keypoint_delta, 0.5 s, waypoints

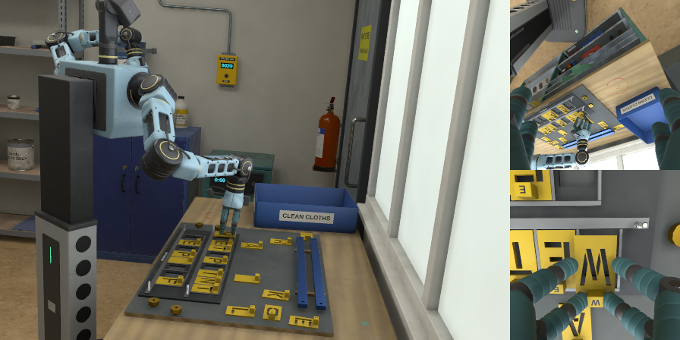R -45 596 1632, -10 100 0, 6 1 100, 30, tips 19 -23 131, 19 23 131, -19 14 129, -19 -13 129. L -431 208 2057, 26 94 -23, 65 1 76, 112, tips 19 66 131, 19 -66 131, -19 -66 131, -19 66 131. Base. Camera 652, 2 23 97, 100 -7 0

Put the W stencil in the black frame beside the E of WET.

R498508503497500506495500498t500500500i500500500m500488495r500512495 L500500499 B500500500
